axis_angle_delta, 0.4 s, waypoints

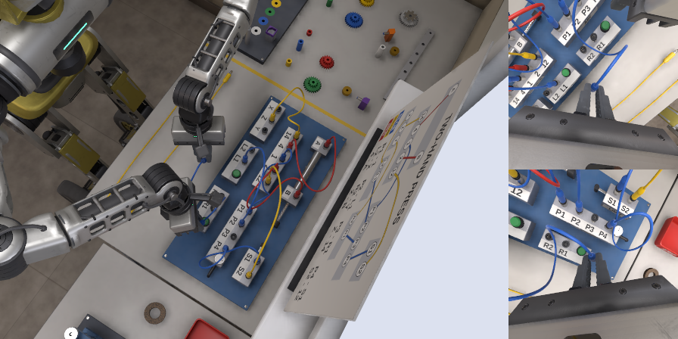R 493 -156 103, 33 1 -94, 59 -78 20, 11. L 422 -16 119, 22 -17 -96, -87 -49 -11, 11. Base. Camera 649 -335 1163, -10 32 -94, 86 50 8

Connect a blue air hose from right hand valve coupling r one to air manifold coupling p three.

right position: 3.8 1.2 0.1; rotation: 0.70 -0.50 -0.50 17.9; gripper: 0.0
left position: 3.3 -4.3 -0.5; rotation: -0.89 -0.34 0.30 15.9; gripper: 0.0
base: 0.0 0.0 0.0
